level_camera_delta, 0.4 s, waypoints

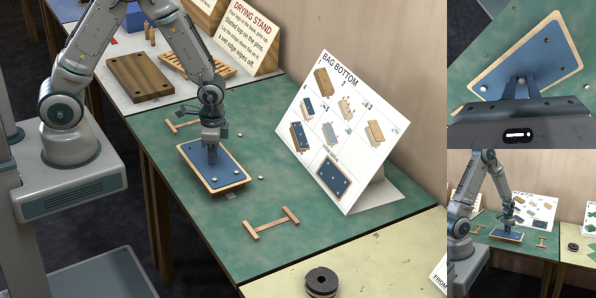R -35 1030 1324, 0 100 0, 10 0 100, 23. Base. Camera 1090, 0 60 80, 100 0 0

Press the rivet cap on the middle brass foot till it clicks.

R500486500500501500500 B500500500
